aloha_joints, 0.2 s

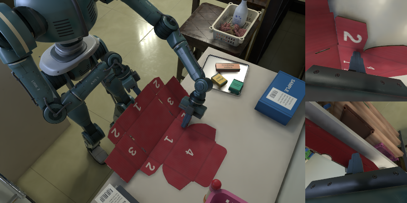R joints 29 9 -73 112 0 -95 17, 368 50 854, 56 12 -82, -73 55 -41, 0. L joints 55 17 -71 36 100 -61 -78, 562 114 740, -1 -55 -84, 99 13 -9, 0. Torso joints 433. Base. Camera 866 -389 1734, -41 41 -81, 75 66 -4
[0.953, 0.289, -1.241, 0.622, 1.741, -1.071, -1.368, 0.00, 0.505, 0.159, -1.274, 1.957, -0.002, -1.664, 0.292, 0.00, 0.433, 0.000, 0.000, 0.000]

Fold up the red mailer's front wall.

[0.946, 0.273, -1.245, 0.594, 1.740, -1.073, -1.380, 0.00, 0.593, 0.126, -1.205, 1.914, 0.042, -1.658, 0.236, 0.00, 0.432, 0.000, 0.000, 0.000]
